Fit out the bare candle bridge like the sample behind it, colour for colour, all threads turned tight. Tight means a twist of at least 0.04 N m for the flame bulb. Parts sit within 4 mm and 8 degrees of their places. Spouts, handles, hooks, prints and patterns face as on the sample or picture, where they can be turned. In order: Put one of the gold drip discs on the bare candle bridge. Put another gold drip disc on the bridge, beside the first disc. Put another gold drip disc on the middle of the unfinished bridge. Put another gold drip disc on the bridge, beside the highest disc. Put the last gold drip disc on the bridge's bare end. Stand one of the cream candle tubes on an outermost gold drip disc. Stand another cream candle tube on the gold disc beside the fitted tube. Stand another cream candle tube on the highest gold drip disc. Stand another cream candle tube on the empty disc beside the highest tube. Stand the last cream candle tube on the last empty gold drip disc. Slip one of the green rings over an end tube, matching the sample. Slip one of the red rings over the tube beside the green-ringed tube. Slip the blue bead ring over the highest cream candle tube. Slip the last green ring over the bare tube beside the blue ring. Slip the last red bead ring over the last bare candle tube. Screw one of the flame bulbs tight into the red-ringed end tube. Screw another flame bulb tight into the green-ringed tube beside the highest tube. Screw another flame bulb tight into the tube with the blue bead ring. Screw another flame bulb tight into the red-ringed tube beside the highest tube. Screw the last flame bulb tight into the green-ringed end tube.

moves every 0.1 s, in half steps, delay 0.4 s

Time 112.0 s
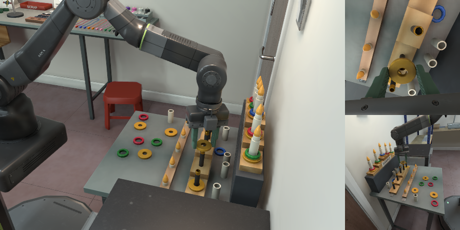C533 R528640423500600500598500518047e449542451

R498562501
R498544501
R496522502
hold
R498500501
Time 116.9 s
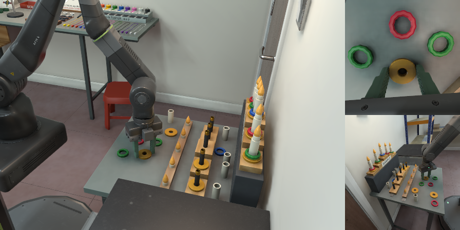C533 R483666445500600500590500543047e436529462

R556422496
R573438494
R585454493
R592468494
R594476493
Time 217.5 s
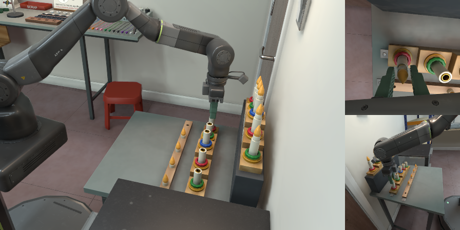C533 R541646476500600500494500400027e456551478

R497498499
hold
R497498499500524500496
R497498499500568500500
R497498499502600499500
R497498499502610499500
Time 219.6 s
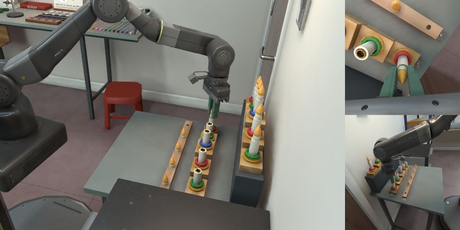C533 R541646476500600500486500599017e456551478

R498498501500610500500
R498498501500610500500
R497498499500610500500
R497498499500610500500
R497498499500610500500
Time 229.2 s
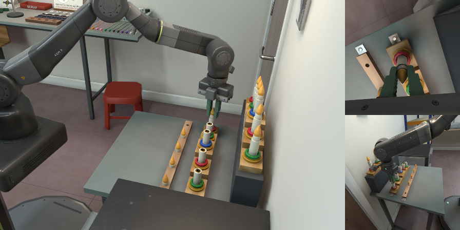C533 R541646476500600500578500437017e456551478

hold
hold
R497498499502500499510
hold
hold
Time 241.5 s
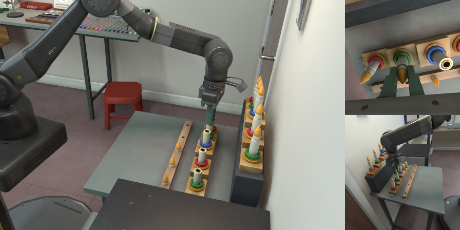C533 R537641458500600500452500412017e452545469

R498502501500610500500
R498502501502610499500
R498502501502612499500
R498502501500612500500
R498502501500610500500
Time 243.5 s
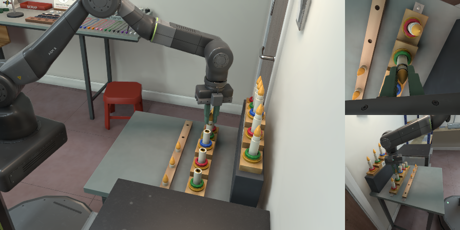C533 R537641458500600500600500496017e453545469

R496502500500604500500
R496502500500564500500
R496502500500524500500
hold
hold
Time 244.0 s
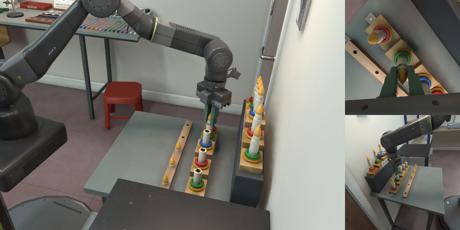C533 R537641458500600500556500417017e452545469

R498498501
hold
hold
hold
R497498499500500500510
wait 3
R498498501500498500500
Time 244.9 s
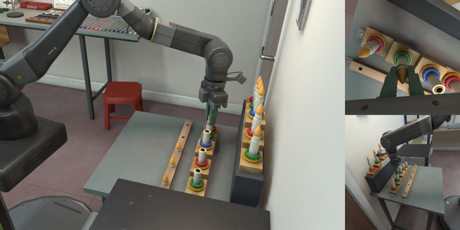C533 R537641458500600500530500405017e452545469

R498500501500462500500
R498502501500418500500
R497500499500396500500
R497498499500392500500
R497498499500390500500
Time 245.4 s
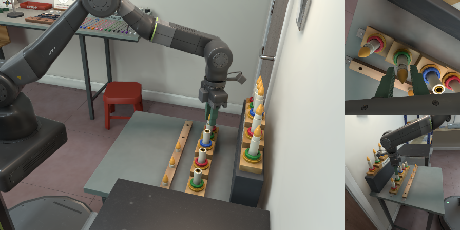C533 R537641458500600500534500406027e452545469

R498498501500390500500
R498498501500390500500
R497498499500390500500
R497498499500390500500
R497498499500390500500
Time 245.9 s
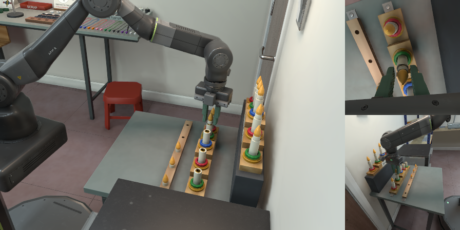C533 R537641458500600500594500466027e452545469

R498498501500390500500
R498498501500392500500
R498498501500392500500
R497498499500390500500
R497498499500390500500
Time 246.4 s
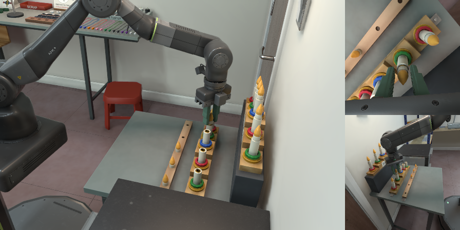C533 R537641458500600500570500572027e452545469

R497498499500390500500
R498498501500390500500
R498498501500390500500
R498498501499390498500
R497498499499390498500
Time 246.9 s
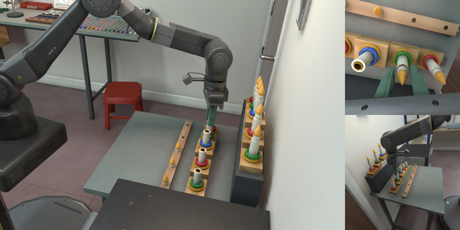C533 R537641458500600500484500599027e452545469

R497498499500390500500
R497498499500390500500
R498498501500392500500
R498498501500392500500
R498500501500390500500
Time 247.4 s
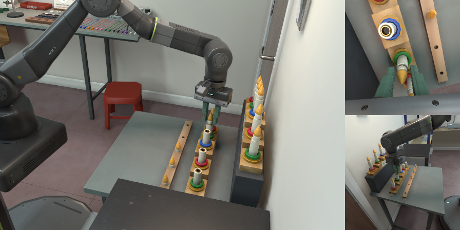C533 R537641458500600500407500536027e452545469

R497498499499390498500
R497498499499390498500
R497498499500392500500
R498498501500428500500
R498498501500472500500
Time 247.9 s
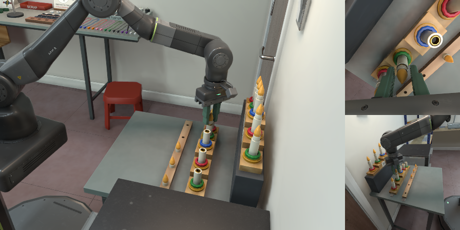C533 R537641458500600500421500438027e452545469

hold
hold
R499498498500500500488
hold
hold
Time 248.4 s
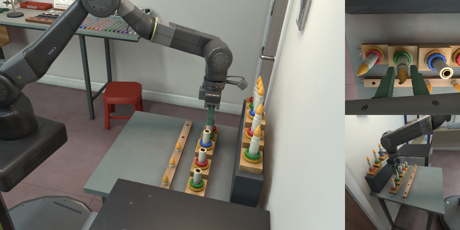C533 R537641458500600500484500401027e452545469

hold
R498498501500500500496
hold
R498498501502504499500
R497498499502538499500
R497498499500582500500
R497498499500604500500
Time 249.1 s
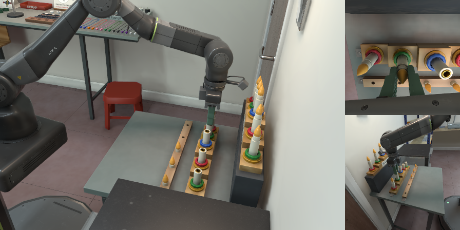C533 R537641458500600500484500401017e453545469

R497498499500608500500
R497498499500610500500
R497498499500610500500
R497498499500610500500
R497498499500610500500
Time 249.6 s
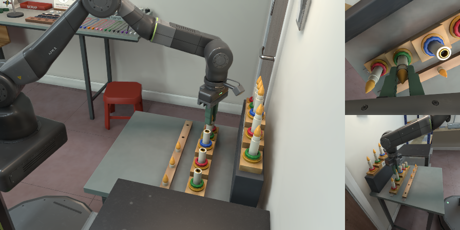C533 R537641458500600500430500428017e452545469

R496498500500610500500
R496498500500610500500
R496498500500608500500
R496498500500608500500
R496498500500610500500
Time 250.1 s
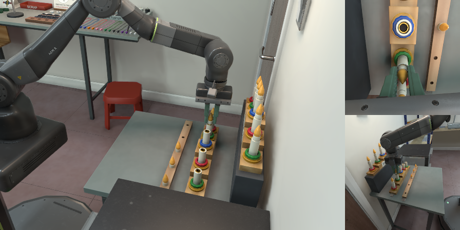C533 R537641458500600500403500524017e453545469

R496498500500610500500
R496498500500610500500
R496498500500610500500
R496498500500610500500
R496498500500610500500
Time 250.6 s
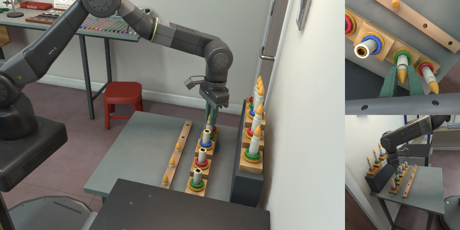C533 R537641458500600500471500596017e452545469

R496498500500610500500
R496498500500610500500
R496498502500608500500
R496498502500608500500
R496498502502610499500
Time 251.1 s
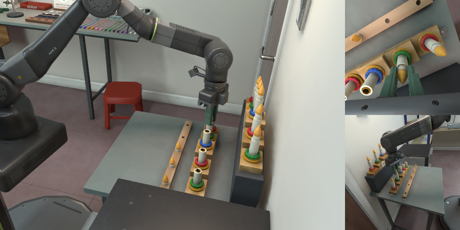C533 R537641458500600500575500566017e452545469

R496498502502610499500
R496498502500610500500
R496498502500610500500
R496498502502610499500
R496498502502606499500
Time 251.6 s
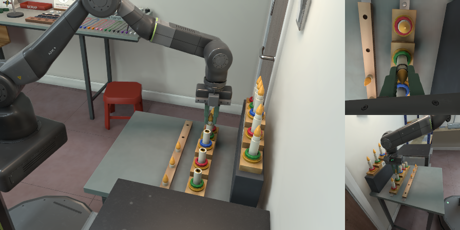C533 R537641458500600500598500479017e452545469

R496498502500572500500
R498498501500528500500
hold
R498498501502500499500
hold
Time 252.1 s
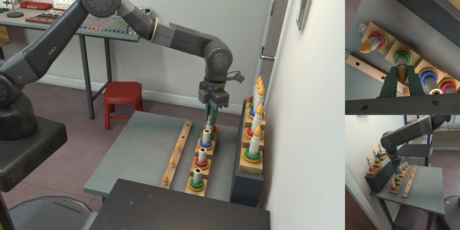C533 R537642458500600500532500405017e452545469

R498498501500500500510
hold
hold
hold
R497498499502496499500
R497498499502462499500
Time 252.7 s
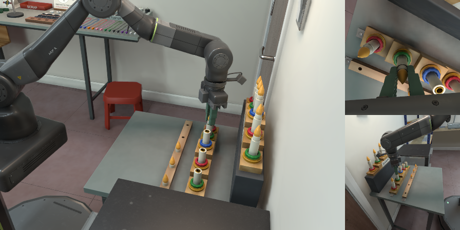C533 R537642458500600499530500405017e453545469

R497498499500420500500
R498498501499396498500
R498498501499390498500
R497498499500390500500
R497498499500392500500
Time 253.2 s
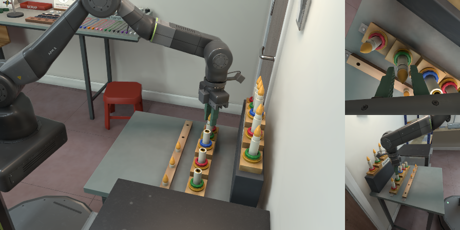C533 R537641458500600500557500418027e452545469

R497498499500392500500
R498498501500390500500
R498500501500390500500
R498500501499390498500
R497498499499390498500
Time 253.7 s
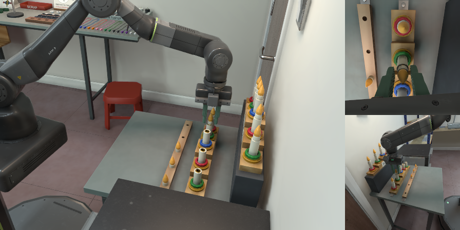C533 R537641458500600500600500506027e452545469

R497496499500390500500
R497498499498390501500
R498500501498390501500
R498498501500390500500
R497498499500390500500
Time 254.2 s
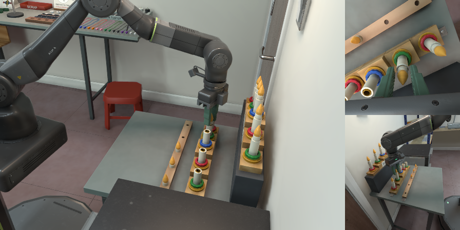C533 R537641458500600500554499584027e452545469

R497498499500390500500
R498498501500392500500
R498498501500392500500
R497498499499390498500
R497498499499390498500
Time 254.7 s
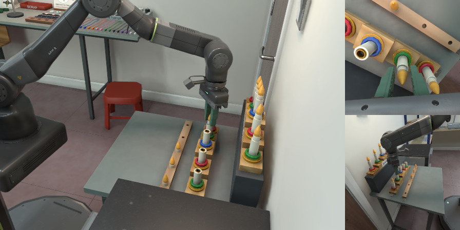C533 R537641458500600500445500584027e452545469

R498498501500390500500
R498498501500390500500
R497498499500390500500
R497498499500390500500
R498500501500390500500
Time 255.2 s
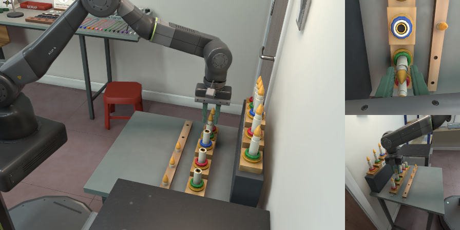C533 R537641458500600500400500496027e452545469

R498498501500390500500
R497498499499394498500
R497498499499428498500
R498498501500472500500
hold
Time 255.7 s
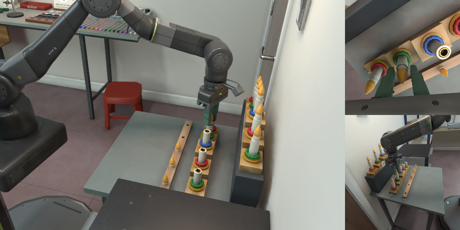C533 R537642458500600500445500417027e453545469

hold
R497498499500500500487
hold
hold
hold
hold
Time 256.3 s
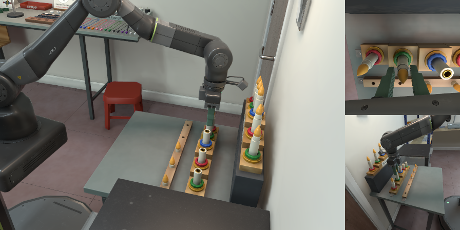C533 R537641458500600500484500401027e452545469

hold
R498498501500504500500
R498498501500538500496
R498498501500580500500
R497498499500604500500
R497498499500608500500
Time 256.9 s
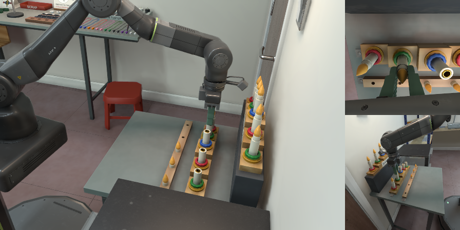C533 R537641458500600500484500401017e452545469

R497498499500610500500
R497498499500610500500
R497498499500610500500
R497498499500610500500
R497498499500610500500
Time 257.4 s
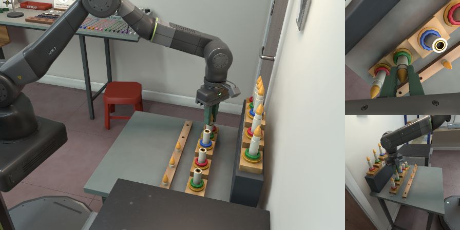C533 R537642459500600500412500453017e452545469

R495498498500610500500
R495498498500610500500
R495498498500610500500
R495498498500610500500
R495498498500608500500
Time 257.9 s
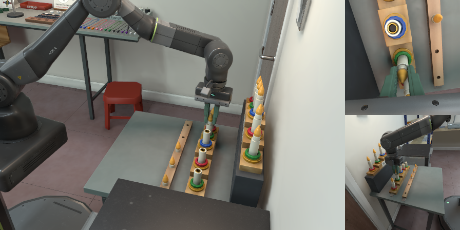C533 R537642459500600500410500543017e452545469

R495498498500608500500
R494498501502610499500
R494498501502610499500
R494498501501610502500
R494498501501610502500
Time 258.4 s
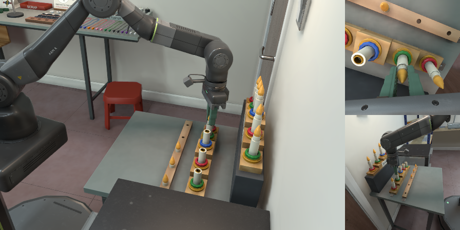C533 R537642458500600500491500600017e452545469

R494498501502610499500
R495498503502610499500
R495498503500610500500
R495498503500610500500
R496498502502610499500
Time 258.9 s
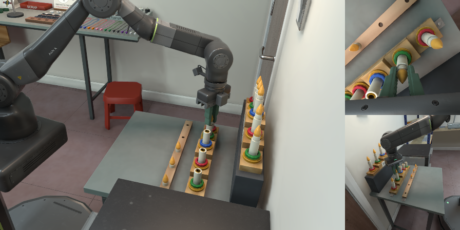C533 R537642458500600500587500549017e452545469

R496498502502608499500
R496498502500608500500
R496498502500610500500
R496498502502608499500
R498498501502572499500
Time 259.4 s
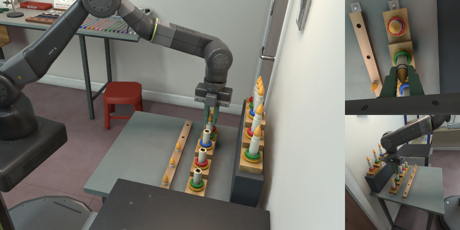C533 R537642458500600500587500450017e452545469

R498498501500528500500
hold
hold
R498498501500500500513
hold
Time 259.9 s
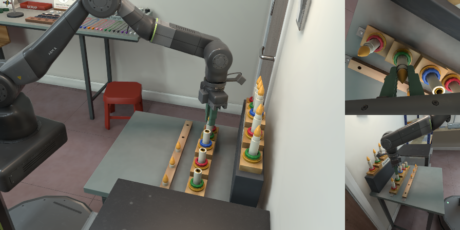C533 R537642458500600500531500405017e452545469

hold
hold
hold
hold
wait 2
R498498501500454500500
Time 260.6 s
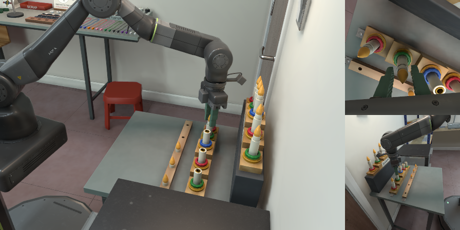C533 R537642458500600500530500405030e453545469

R498498501500408500500
R497498499500392500500
R497498499502390499500
R497498499502390499500
R498498501499390498500
R498498501499388498500
R498498501500396500500
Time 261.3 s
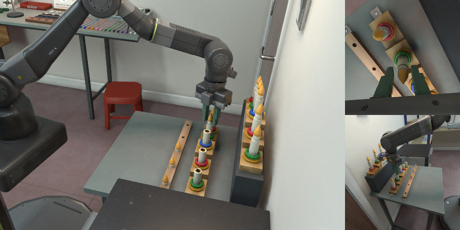C533 R537642458500600500582500442030e453545469

R497500499500436500500
R497500499500478500500
hold
hold
R498498501500500500484
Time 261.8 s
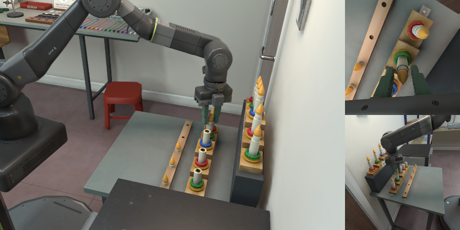C533 R537642458500600500593500536030e452545469

hold
hold
R497498499
R497498499500508500500
R497498499500548500495
R497498499500588500500
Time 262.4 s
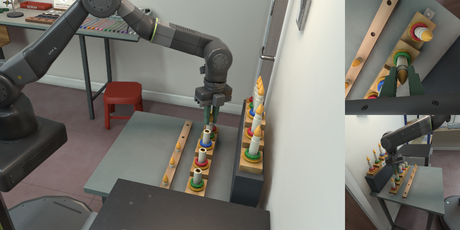C533 R537642458500600500592500540017e453545469

R497498499500606500500
R496498497500612500500
R495498498500614500500
R495498498500614500500
R496498500500614500500
